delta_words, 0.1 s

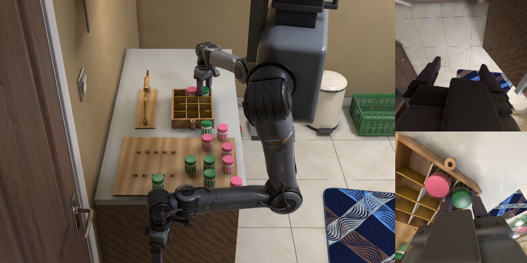R 39 1334 2012, 0 100 0, 69 0 72, 45. L -103 1282 1028, 0 100 0, 21 0 98, 94. Base. Camera 2253, 0 62 79, 100 -1 0

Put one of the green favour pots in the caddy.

R down 1 tipaway 0 open 11 L right 0 B500500500
